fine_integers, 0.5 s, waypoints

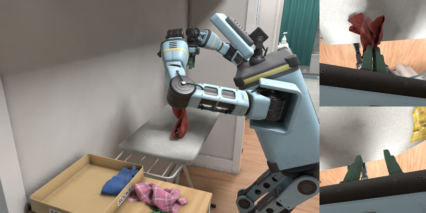R 482 -376 1169, 0 0 -100, -7 -100 0, 49. L 444 68 1183, -6 -25 -97, -25 -93 26, 5. Base. Camera 155 1249 1466, 30 -90 -33, -95 -32 -1
48190,-37581,116942,-31367,1078,77,4857,44435,6763,118326,28569,-3717,-322,465,0,0,0

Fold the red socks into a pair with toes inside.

48187,-37586,117014,-31366,1078,64,4857,44437,6766,118399,28563,-3696,-320,234,4,-25,0
